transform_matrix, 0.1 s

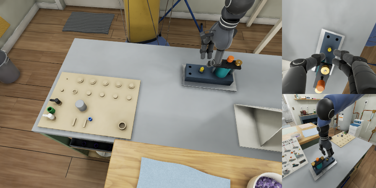R 824 42 140, -1 -2 -100, -98 18 1, 22, tips 0 -23 177, 15 22 178, -15 21 178. Base. Camera 1214 -357 704, -47 11 -88, 26 96 -2
matrix: -0.177 -0.984 -0.011 0.824 -0.984 0.177 -0.018 0.042 0.020 0.007 -1.000 0.140; gripper: 0.022; thumb: 0.000 -0.023 0.177; index: 0.015 0.022 0.178; middle: -0.015 0.021 0.178
base: 0.000 0.000 0.000

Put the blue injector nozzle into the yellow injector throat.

matrix: -0.177 -0.984 -0.015 0.826 -0.984 0.178 -0.019 0.031 0.021 0.011 -1.000 0.180; gripper: 0.023
